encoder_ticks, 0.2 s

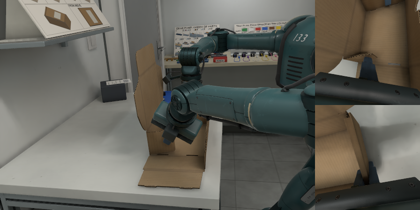R joints 91 23 -92 102 -90 87 -103, 425 -39 25, 2 0 -100, 2 -100 0, 9. L joints 94 72 -102 119 -83 41 -59, 459 195 53, 37 -56 -74, -87 5 -48, 0. Torso joints 384. Base. Camera 298 901 387, 24 -92 -31, -97 -23 -8
3083,2308,998,3204,1019,3043,881,9,3122,2864,893,3404,1103,2517,1372,0,384,0,0,2048

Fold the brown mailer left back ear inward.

3078,2308,996,3201,1020,3040,881,4,3179,2742,842,3434,834,2556,1671,0,382,0,0,2048
